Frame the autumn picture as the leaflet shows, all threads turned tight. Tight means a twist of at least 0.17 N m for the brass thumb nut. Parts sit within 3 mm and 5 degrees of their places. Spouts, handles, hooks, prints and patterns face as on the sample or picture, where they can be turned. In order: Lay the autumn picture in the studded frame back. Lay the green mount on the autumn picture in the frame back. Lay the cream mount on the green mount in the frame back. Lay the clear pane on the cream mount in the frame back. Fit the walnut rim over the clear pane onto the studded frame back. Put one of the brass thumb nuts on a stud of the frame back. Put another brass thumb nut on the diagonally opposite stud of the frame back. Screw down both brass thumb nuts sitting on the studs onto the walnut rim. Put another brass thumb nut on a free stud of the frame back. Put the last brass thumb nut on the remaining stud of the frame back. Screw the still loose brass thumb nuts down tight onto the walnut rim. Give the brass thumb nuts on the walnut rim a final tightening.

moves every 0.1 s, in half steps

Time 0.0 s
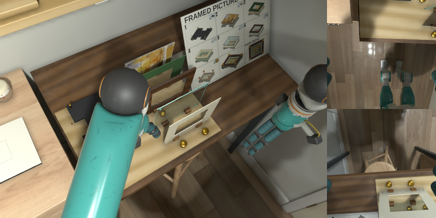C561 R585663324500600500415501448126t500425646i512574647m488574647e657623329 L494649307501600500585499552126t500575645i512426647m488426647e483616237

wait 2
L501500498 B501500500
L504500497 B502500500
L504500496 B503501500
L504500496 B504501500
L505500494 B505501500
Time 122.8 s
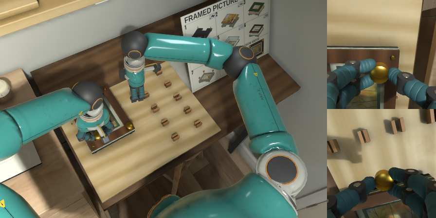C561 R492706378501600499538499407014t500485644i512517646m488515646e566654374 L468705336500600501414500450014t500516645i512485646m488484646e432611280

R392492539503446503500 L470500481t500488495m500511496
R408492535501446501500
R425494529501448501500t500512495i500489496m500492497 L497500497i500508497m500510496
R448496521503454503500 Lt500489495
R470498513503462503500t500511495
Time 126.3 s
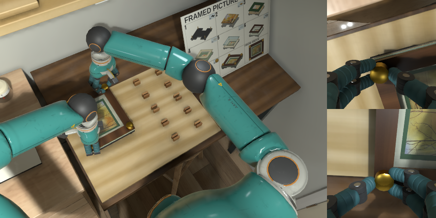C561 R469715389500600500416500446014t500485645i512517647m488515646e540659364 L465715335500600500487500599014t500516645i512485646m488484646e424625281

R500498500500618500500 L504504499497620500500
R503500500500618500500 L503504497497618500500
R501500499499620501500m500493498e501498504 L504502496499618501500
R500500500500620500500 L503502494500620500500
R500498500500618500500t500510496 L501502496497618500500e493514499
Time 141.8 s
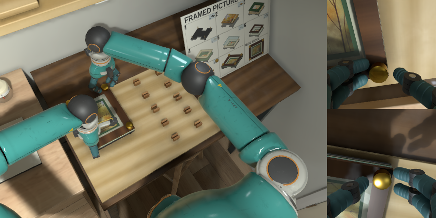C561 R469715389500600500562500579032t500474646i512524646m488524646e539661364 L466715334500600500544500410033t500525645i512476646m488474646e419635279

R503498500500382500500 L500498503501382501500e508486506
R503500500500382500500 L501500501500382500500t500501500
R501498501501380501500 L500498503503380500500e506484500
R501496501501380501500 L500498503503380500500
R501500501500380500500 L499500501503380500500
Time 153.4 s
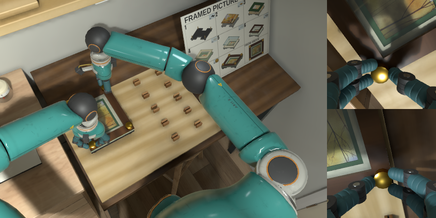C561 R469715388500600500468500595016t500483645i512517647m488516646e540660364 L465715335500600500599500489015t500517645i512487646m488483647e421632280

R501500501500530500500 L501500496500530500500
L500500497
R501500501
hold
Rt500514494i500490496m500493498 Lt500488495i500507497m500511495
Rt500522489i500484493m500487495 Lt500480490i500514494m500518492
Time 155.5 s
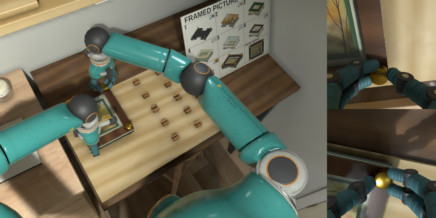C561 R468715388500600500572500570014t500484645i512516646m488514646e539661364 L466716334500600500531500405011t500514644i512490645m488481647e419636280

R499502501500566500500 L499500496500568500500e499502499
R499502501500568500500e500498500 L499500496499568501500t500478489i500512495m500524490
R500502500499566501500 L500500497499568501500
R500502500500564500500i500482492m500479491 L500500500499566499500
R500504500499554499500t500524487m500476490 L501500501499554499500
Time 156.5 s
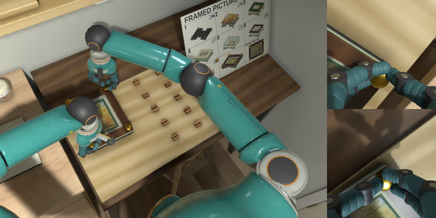C561 R468714390500600501600500497003t500494641i512509644m488519647e539661363 L465716333500600500453500412004t500513644i512503639m488481646e418638279

hold
Li500500501
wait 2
R497508494t500512494i500490495m500480492 Lt500489496m500513496
R499506496t500500499i500500498m500490496 Lt500500499i500500499m500501500
Rt500485504i500512502m500502500 L499500501t500501500i500499499m500499500
R499504499t500480504i500517502m500507500 Lt500502500i500497500m500497500
Rt500477505i500520503m500508500 Lt500503500i500495501m500496500
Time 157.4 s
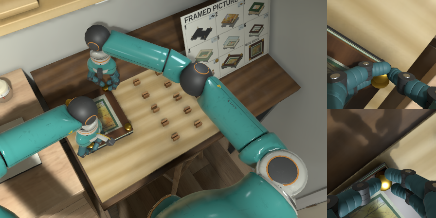C561 R469714390500600500600500496013t500488642i512516645m488520646e538661363 L465716333500600500452500412008t500516644i512502639m488479647e418638278

Rt500478504i500511501 Lt500508500i500484504m500492500
Rt500494501i500504500m500503500 Lt500511501i500480506m500491500
Rt500501500 Lt500508501i500481506m500490500
Ri500499500m500499500 Li500486504m500493500
Li500492502m500499500
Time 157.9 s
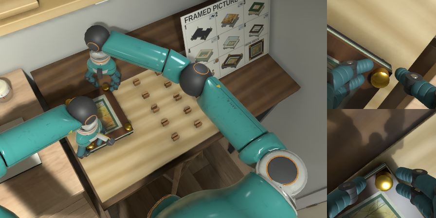C561 R468715389500600500600500496037t500472645i512526646m488526646e538661363 L465716333500600500452500412035t500526645i512480645m488469646e418638278

Rt500500501i500501500m500501500 Li500495501m500504500
R500500500500498500500t500504500i500498500m500497500 L500500500500498500500
R500500500500494500500t500501500i500501500m500500501 L500500500500494500500m500505500
R500500497500482500500t500505499i500496500m500496500 L500498500500482500500m500502500e501490499
R501502496500464500500t500499500i500499500m500501500 L497498503500470500500t500496499i500502499m500502499
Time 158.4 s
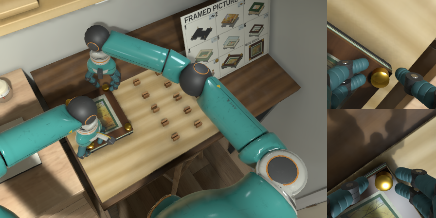C561 R468715389500600500600500502033t500475645i512525646m488525647e538661363 L465716333500600500458500409035t500526645i512476646m488472647e418637278

R501504496500430500500t500499500m500500499 L496498504500466500500t500492498i500505499m500504499
R503506497500400500500m500501500 L494498503500466500500t500490497i500507498m500506498
R503502497499386501500e508492506 L494498503501466499500t500503501i500498501m500502501
R504500499499384501500 L496498501501468499500
R504500499501384501500 L497500500500468500500
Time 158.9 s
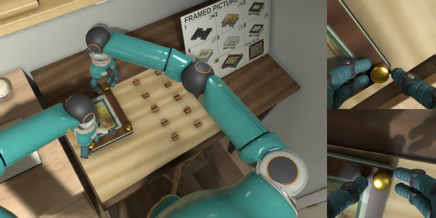C561 R469715388500600500562500579033t500474645i512524646m488525647e540660364 L464715334500600500488500401030t500523645i512477646m488476646e418637278

R501502499501388501500 L497502500500464500500
R501502501500402500500 L500504500500452500500
R501502501500424500500 L501502501500444500500e503488500
R500502500500458500500 L501502501501462501500
hold
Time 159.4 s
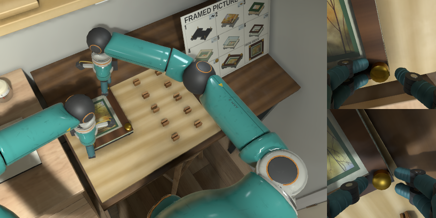C561 R469716388500600500489500599033t500474645i512524646m488525647e541661364 L464716334500600500528500404034t500526645i512475647m488475647e418635278

R500500500500498500500 L501502499500498500500
R500500500
Rt500504500i500497500m500496500 L500500500t500496500i500504500m500505500
Rt500505500i500496500m500495500 Lt500495500i500505500m500506500
R500502497t500505500m500495500 Lt500495500i500505500m500506500
R500502497500502500500t500505500i500496500m500495500 L500500500500502500500t500495500i500505500m500506500
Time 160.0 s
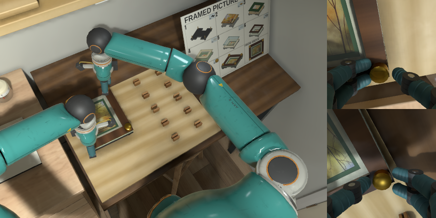C561 R469716388500600500488500599026t500478645i512521646m488521647e541661365 L464716334500600500528500404025t500522645i512479647m488480647e418635279

Rt500505500i500496500m500495500 Lt500495500i500505500m500506500
R500500500500502500500t500505500i500496500m500495500 Lt500495500i500505500m500501499
R500500500t500505500i500496500m500494500 L500502500500502500500t500495500i500505500
Rt500499500i500501501m500494500 Lt500501500i500502500m500500499
R500502500500502500500i500501500m500493499 Lt500490496i500507497m500511497
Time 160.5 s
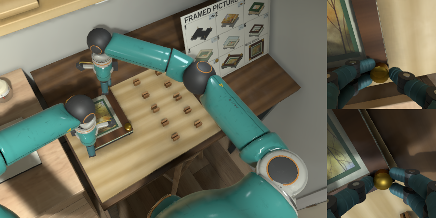C561 R470716388500600500490500599019t500482646i512518647m488517648e541661365 L464716334500600500527501404018t500518646i512484647m488481647e418635279

Rm500492499 L500502500499502499500t500480491i500515494m500519494
R499502499500502500500m500492499 Lt500479490i500516493m500519493
R499502499500508500500m500492499 L499500499500508500500t500481491i500513495m500516494
R499502499500516500500t500501500m500491498 L499500499500518500500m500516494
R499502499500530500500m500490498 L499500499500532500500
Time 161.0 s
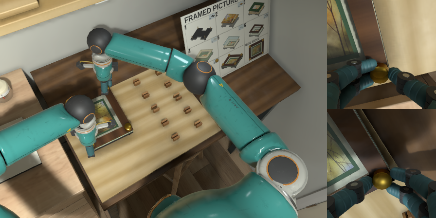C561 R470716388500600500497500600018t500480646i512519647m488513648e541661365 L464716334500600500520500402014t500516645i512486646m488483646e418636278

R496502499500542500500t500506498i500496499m500492497 L500500500500542500500t500481491i500514494m500517494
R496502499500538500500t500516493i500488496m500485493e497496500 L500500500500538500500t500478489i500516493m500519493
R497502497500528500500t500526488i500481493m500478489 L501500499499528499500t500475487i500519492m500520492
R497500500500518500500t500527486i500481492m500476487 L501500499497518500500t500474486m500521491
R496500501499512501500t500526487m500476487 L500500500499512501500i500519491
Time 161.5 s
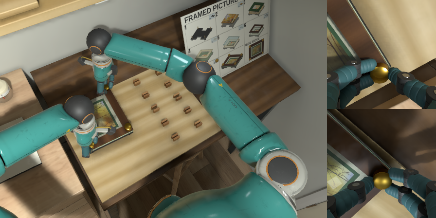C561 R470716388501600500525500597013t500483645i512516646m488511648e540661365 L464716334500600500492500400014t500516645i512486646m488484646e417637278

R496500501500508503500 L500500500500508500500
L500500500500506500500
hold
hold
R496500501500510500500 L500500500499504499500
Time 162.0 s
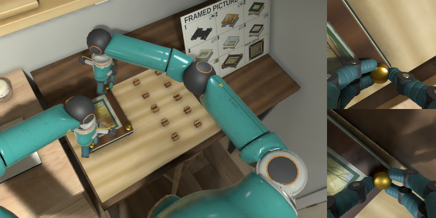C561 R470716388501600500528500596013t500483645i512516646m488511648e541661365 L464716334500600501489501401013t500516645i512486645m488484646e418637278

R494500500500518500500 L500500500499506499500
R494500500500530503500 L500500500500512500500
R494500500500540503500 L500500500500516500500
R494498500499536501500 L500500500499514499500
R494498500500528500500 L500500500499510499500
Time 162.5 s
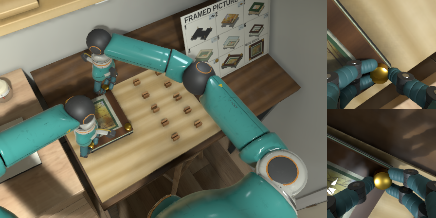C561 R470716388501600500550500586013t500484644i512516646m488513648e540661364 L464716334500600500480500402013t500515645i512487645m488484646e417637278

R497500500501518501500
R497500500500512503500t500524488m500473486 L500500500500506500500
R497500500499510501500
hold
R497500500499504501500
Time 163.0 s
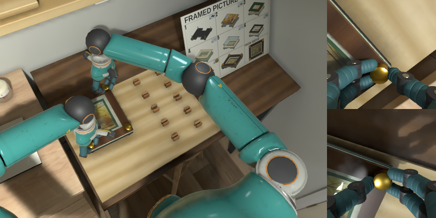C561 R469716388501600500559499581014t500484644i512515646m488513648e540661364 L464716334500600501477501403013t500515645i512487645m488484646e417638278

hold
hold
R499500499499506501500 L500500500500506500500
R499500499499508501500 L500500500500512500500
R499500499499514501500 L500500500499520499500
R499500499499518501500 L500500500499526499500e503498503
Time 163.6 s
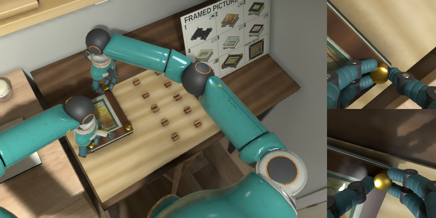C561 R469716388501600500563500578014t500483644i512515646m488514648e540662364 L464716334500600501470501405013t500515645i512487645m488484646e417638278

R499500499499516501500 L500500500500522500500
R499500499499512501500 L500500500500516500500
R500500497499508501500 L500500500499512501500
R500500497499506501500 L500500500499508501500
Ri500484493m500470485 L500500500500506500500
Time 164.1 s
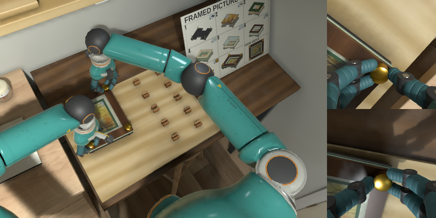C561 R469716388501600500569500572014t500483644i512514645m488514648e540662364 L464716334499600500458500409013t500515645i512487645m488484646e417637278

hold
L500500500499504499500
R500500497500502503500
hold
R500500497499502501500
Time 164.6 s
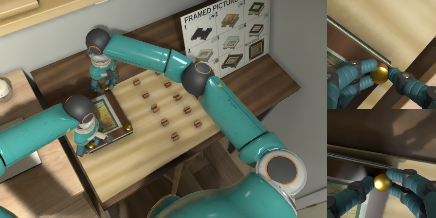C561 R469716388500600500570499572014t500483644i512514645m488514648e540662364 L464716334500600500457500410013t500515645i512487645m488484646e417637278

hold
hold
L500500500500502500500t500480491i500513495m500516495
L500500500500500500500t500493498i500505499m500506499
L500500500500496500500t500501500i500499500m500499500
L500498500500494500500t500502500i500498500m500498500
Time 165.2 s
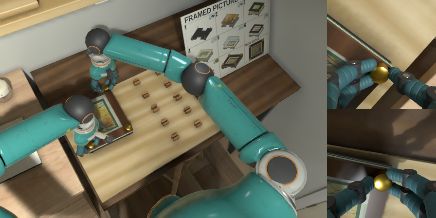C561 R469716388501600500570499571014t500483644i512514645m488514648e540662364 L464716334500600500459500409015t500517645i512486646m488483647e417637278

L500490500t500503499i500497499m500497499
L500478500500494500500t500503500i500496500m500496500
L496462507500470500500t500508500i500491500m500493500
L490456516500440500500i500492501
L476464541501414499500m500496500e513476507
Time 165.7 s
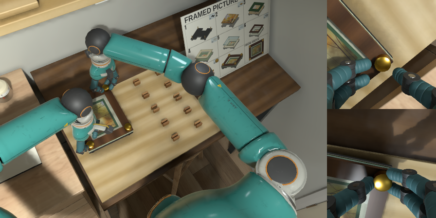C561 R469716388501600500570499571014t500483644i512514645m488514648e540662364 L462709336500600500482500402031t500525645i512478646m488476647e418634277

Rt500518492i500488495m500477489 L463478565501400499500
Rt500506498i500496499m500492497 L456492578500396500500
R500498497499498501500t500499500i500501500m500501500 L454498579501394501500i500499500
R500498497499496501500t500498500i500502500m500502500 L456500578501394501500
R501496499500494500500t500497500i500503500m500503500 L457498573501392501500e539508543
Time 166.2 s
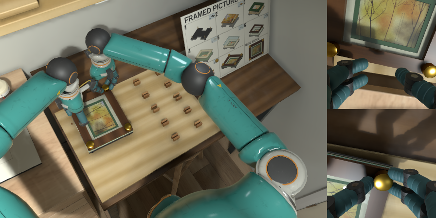C561 R469716388500600500569500573017t500482645i512517646m488516648e540662364 L451706356500600499571499430035t500527645i512475646m488475646e425635287

R501490499t500496500i500503500m500504500 L462498566501394501500e542508543
R501478499500496500500t500491500i500508499m500513498 L466498562504394501500e541510538
R504462493499486501500t500493500i500509499m500509498 L471506551504394501500e538514536
R511452480500474500500t500496501i500506500 L474510539501392501500
R528462452500466500500i500502501m500501500 L484514524501392501500
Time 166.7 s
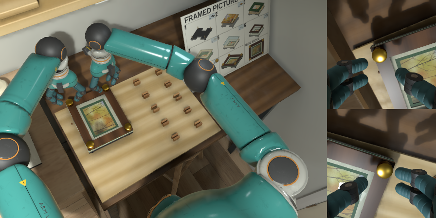C561 R470708386500600500560500580035t500473645i512526646m488526647e542658365 L442707371500600499597500523035t500527645i512475646m488475646e436638297

R544480425500460500500e562502531 L493520513501394501500
R554494410500458500500m500499500e565506529 L497516506501394501500
R556498405500458500500 L499510501501396501500
R556500405499456499500 L500504500503406500500
R553504408499456499500 L501506499501424501500
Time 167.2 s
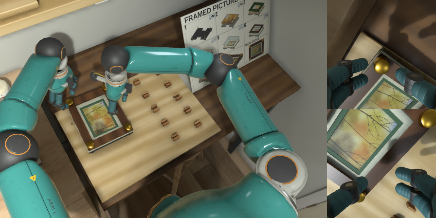C561 R484706363500600501524499597035t500474646i512526647m488526647e557660372 L441711372500600500537500593035t500527645i512475646m488475646e439639299

R543512427499456499500 L500500500501456501500
R531520446499458499500
R517522469499462499500
R506520489499470499500
R501514499499482499500
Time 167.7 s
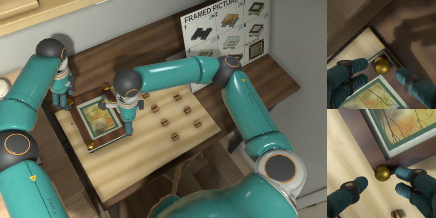C561 R491710350500600500488500599035t500474646i512526647m488526647e562664373 L441711372500600500518500598035t500527645i512475646m488475646e438639299

hold
hold
hold
R500502500500482500500t500501500i500498500m500498500 L500504500500512500500t500498500i500501500m500501500
R500506500500460500500 L500508500500524500500t500494499i500505499m500505499
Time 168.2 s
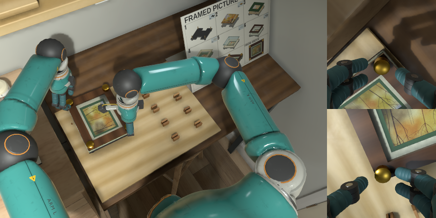C561 R491711350500600500476500597034t500474646i512525647m488525647e562664373 L441711372500600500525500597034t500526645i512475646m488475646e438639299

R501510501500436500500e504496501 L499510501499526499500t500498500i500502500m500502500
R503512503500420500500e506496503 L500510503500522500500t500493498i500506499m500506499
R503512503500414500500e504500501 L501512501500520500500t500502501i500499501m500498501
R501512501500412500500e503502500 L500512503500520500500
R500512503500412500500e503500500 L500510503500520500500
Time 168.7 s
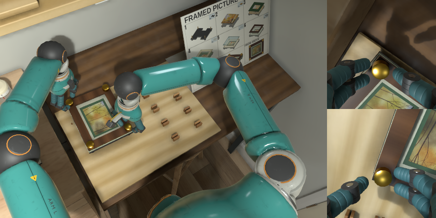C561 R491714351500600500416500554032t500475646i512524647m488524647e563664373 L441714373500600500544500590030t500524645i512477647m488477647e439641299

R500514503500414500500 L501512501500520500500i500498500
R500510503500434500500 L500508500500520500500t500501500
R499506501500454500500 L500506500500522500500
R500502500500476500500 L499504499500514500500
hold
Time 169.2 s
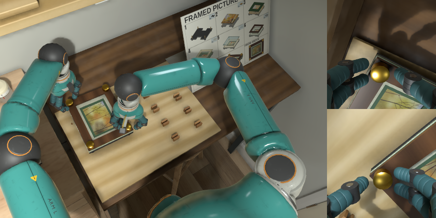C561 R491716351500600500401500512032t500475646i512524647m488524647e563664373 L442716373500600500558500582032t500525646i512476647m488476647e438643299

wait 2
Rt500506500i500495500m500495500 Lt500495500i500505500m500506500
R500502500 L499500501500502500500
R500502500499502499500t500506500i500495500m500495500 Lt500495500i500505500m500506500
Rt500506500i500495500m500495500 Lt500495500i500505500m500506500
R501502501500502500500t500506500i500495500m500495500 Lt500495500i500505500m500506500
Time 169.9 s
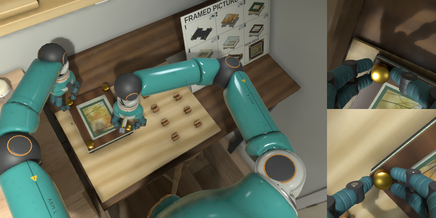C561 R491716351500600500401500513021t500481646i512519647m488519647e563664373 L441716373500600500558500581021t500520646i512481647m488482647e438643299

Rt500501500i500495500m500495500 L500500500500502500500t500497500i500505500m500501499
Ri500500499m500495500 Lt500500499i500505500
R500504500500502500500t500503499i500498500m500499500 L500502500t500500499i500505500
Rt500514495i500491497m500493497 L500502500500502500500t500493498i500503499m500506499
R503504500499504499500t500523489i500483494m500486494 L500502500500504500500t500483494i500509496m500513496
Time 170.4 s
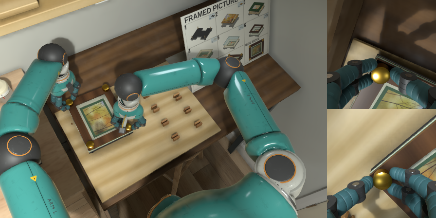C561 R491716351499600500401499514017t500482646i512518647m488515647e563664373 L441716373500600500560500580018t500519645i512486647m488482647e438643299

R503504500499512499500t500530485i500478491m500480491 L500500500500512500500t500478491i500513494m500517494
R500504500501526499500t500528485i500478491 L500500500499524501500i500513494
R500502500501546499500 L501500499499544501500t500478490i500514494m500518493
R501502499500562500500m500484492 L501500499499562499500t500476488i500516493m500520492
R499502499500570500500i500480492 L500500497499572499500t500474486i500518491m500522490
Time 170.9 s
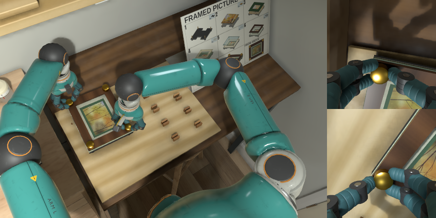C561 R492716351499600500410499544012t500485645i512517646m488512645e564665373 L442716373500600500581500558013t500516645i512488646m488484647e438644300

R499502499500570497500 L500500497499570501500
R499502499500558497500e496498499 L500500497499558501500
R499502501500542500500 L499500496499542501500t500475487
R499500501500528500500 L497498497500528500500
R499500501501520499500 L497498497500520500500
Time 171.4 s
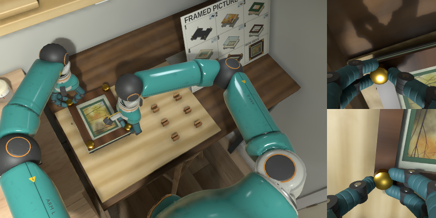C561 R492716351500600499438500579012t500485645i512517645m488512645e563666373 L442717373500600500599500516012t500515644i512488646m488484647e438645299

R499500501501514499500 L497498497499514501500
R499500501500510500500 L497498497499510501500
R499502501500508500500
hold
hold
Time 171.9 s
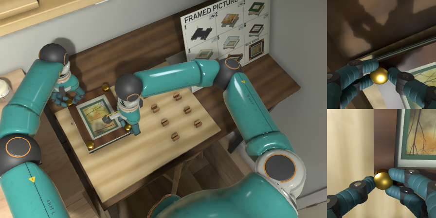C561 R492716351500600500444500583012t500485645i512516645m488512645e563666373 L442717373500600500599500510012t500515644i512488646m488484647e438645299

R499500501t500521490i500485495m500488495 Lt500481491i500513494m500517493
R499500501500500500500t500507498i500495499m500496499 Lt500493497i500505498m500506498
R499500501500496500500t500499500i500501500m500501500 L497498497501496501500t500501500i500499500m500499500
R499498501501494499500t500498500i500502500m500502500 L497496497501494501500t500502500i500498500m500498500
R497490500t500497500i500503500m500503500 L499488499499496501500t500503500i500498500m500497500
R499478501t500497499i500504500m500504500 L500476497t500503500i500497500m500496500
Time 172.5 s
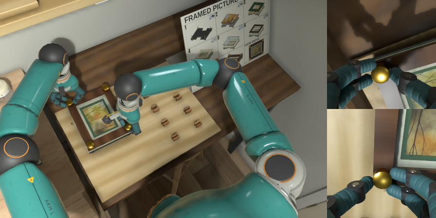C561 R492715351501600500441500581018t500481646i512519646m488514646e563665373 L442716373500600500599500513019t500519645i512485646m488481647e438645299

R499460507t500491499i500509500m500511500 L503460492500496500500t500508500i500489500m500492500e494466489
R497450523500502500500i500506500 L507450479500490500500t500507500i500489500m500494500
R490460555499504501500t500495500i500503501m500508501 L521462451500488500500i500492500
R481478586499504501500 L534482424500486500500i500497500
R468492602500504500500 L544496408500484500500
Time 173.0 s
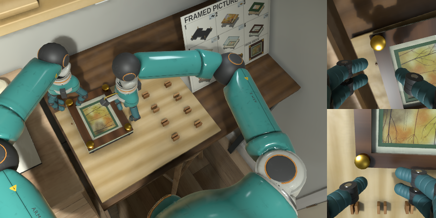C561 R489706362500600499443501582035t500473645i512526647m488525646e562660373 L446706363499600500598501522035t500526645i512475646m488475647e430633291

R454498602501504501500 L553498403500484500500
R442500592501504501500 L558500405499484499500e472462452
R432502582501506501500 L560502413499484499500e480468460
R435510565 L553510428499484499500e492478477
R446518545503504500500 L541518448499484499500
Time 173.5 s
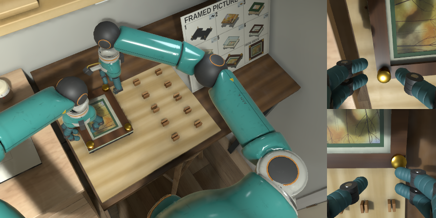C561 R474706386500600499447501585034t500473645i512525647m488525647e546657368 L461707339499600500593500536035t500527645i512475646m488474647e423624279

R467524524503504500500 L524520470499486499500
R486522508 L511520489500490500500
R497516503501502501500 L503514497500494500500
L500506500
hold
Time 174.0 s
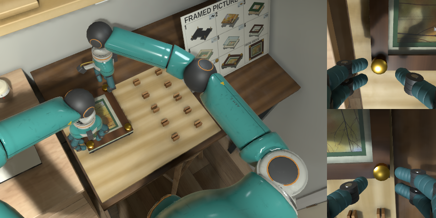C561 R470711389500600500449500586034t500473645i512525647m488525647e541658365 L464711335500600500590500544035t500527645i512475646m488474647e423624279

hold
R499504499 L499504501
R497510497 L499510501
R497518497 L497518500
R499522499t500504500i500495500m500496500 L497522500t500497501i500504500m500505500
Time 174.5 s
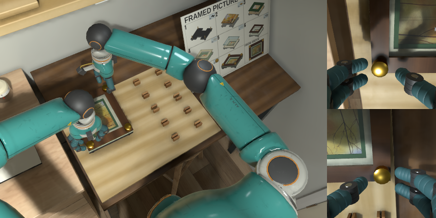C561 R470713388500600500449500586034t500473645i512525647m488525647e541659365 L464713335500600500590500544035t500527645i512475646m488474647e422626279

R500520500t500505500m500495500 L500520500t500496501
R500514500i500495500 L500514500i500505500m500505500
Rt500505500i500495500m500495500 Lt500495500i500505500m500506500
R500502500t500505500i500495500m500495500 L500502500t500494500i500505500m500506500
R500500500500502500500t500505500i500495500m500495500 Lt500494500i500505500m500506500
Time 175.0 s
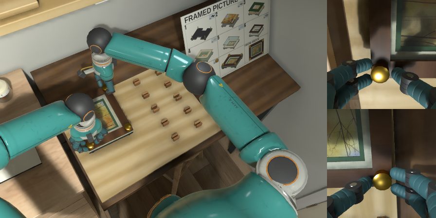C561 R469716388500600500449500586021t500480645i512518647m488519647e541661365 L464716335500600500590500544022t500520646i512481646m488482647e422627280

Rt500505500i500494500m500495500 L500502500500502500500t500494500i500505500m500501500
Rt500499500i500499500m500495500 Lt500497499i500505500
R500502500500502500500t500505498i500495498m500497499 Lt500499499i500505500
Rt500516494i500487495m500489496 L500504500500502500500t500489496i500507498m500511497
R500502500500504500500t500525488i500480491m500483492 L500504500500504500500t500479491i500514494m500518493
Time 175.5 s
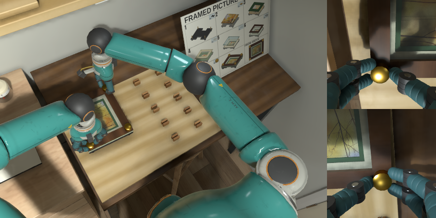C561 R469716388500600500450500587016t500482645i512516647m488515647e541661365 L464716335500600500590500543017t500518645i512485647m488482647e422627280

R500500500500512500500t500527486i500478490m500481491 L500502500500512500500t500472485i500520490m500524489
R500500500500522500500t500527486i500477490m500480491 L500502500499522501500t500473486
R500500500500532500500e501494501 L499502499499532501500t500476488i500516493m500522491
R500500500500538500500 L500500497500538500500t500476488i500516493m500523490
R497500500500540500500m500482492 L499500496500540500500t500475487i500516492m500524489
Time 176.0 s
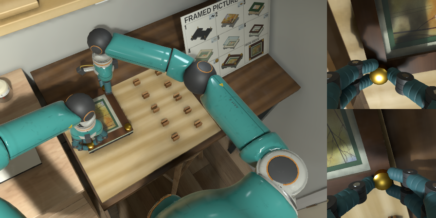C561 R470716388500600500470500596013t500484645i512515646m488512646e541661365 L464716335500600501598500522012t500515644i512488646m488483647e422629280

R497500500499540499500 L497500497499540501500
R497500500500538500500 L499500499499538501500i500517492e500502503
R499500501500534500500 L501500499499534501500
R499500501500524500500 L501500499499526501500
R500500500500518500500 L501500501500520500500t500476488i500520491
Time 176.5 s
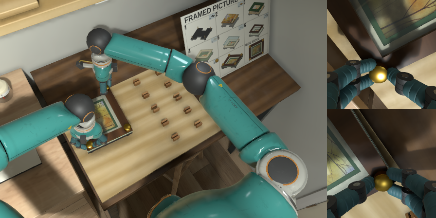C561 R469716388500600500500500600013t500484645i512514646m488514646e540661364 L463716335500600500600500492013t500514644i512485646m488484647e421630280

R500500500500512500500i500480491m500480491 L501500501500514500500
R501500501500508500500 L501500501500510500500
hold
hold
hold
R499500499500502500500
